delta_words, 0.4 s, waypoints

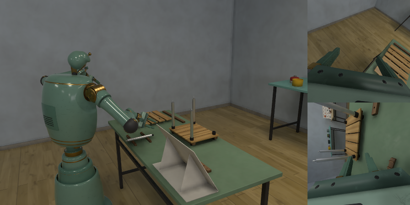R -30 687 1804, 83 50 23, -34 79 -51, 38. L -580 464 2374, 38 61 70, 88 1 -48, 110. Base. Camera 828, -1 28 96, 100 4 0

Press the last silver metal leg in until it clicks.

R left 54 down 17 away 13 tipnear 21 ccw 19 L right 0 B500500500
